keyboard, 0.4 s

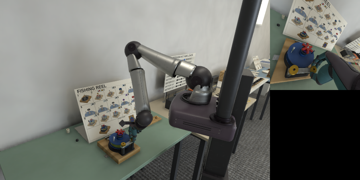R 24 628 873, -1 100 4, -25 -5 97, 17, tips 15 31 124, 24 62 125, 6 63 125, -10 43 56, -22 42 51. Base. Camera 732, 2 35 94, 100 -6 0

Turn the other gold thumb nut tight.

> e15 x15
